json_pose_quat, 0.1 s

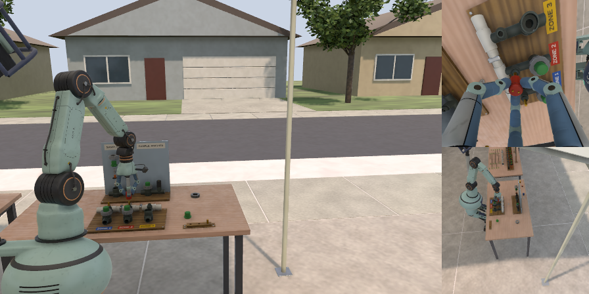R 306 -165 124, -1 0 -100, -68 73 1, 19, tips 0 -17 146, 15 9 146, -16 9 146. Base. Camera -1206 -464 685, 97 -8 -23, -9 -100 -1
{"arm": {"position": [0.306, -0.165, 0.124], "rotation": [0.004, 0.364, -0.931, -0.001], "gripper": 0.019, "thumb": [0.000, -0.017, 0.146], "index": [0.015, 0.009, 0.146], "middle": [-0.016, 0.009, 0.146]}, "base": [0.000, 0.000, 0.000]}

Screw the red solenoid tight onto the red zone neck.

{"arm": {"position": [0.307, -0.164, 0.118], "gripper": 0.004, "thumb": [0.000, -0.007, 0.141], "index": [0.002, 0.000, 0.138], "middle": [-0.004, 0.002, 0.139]}}
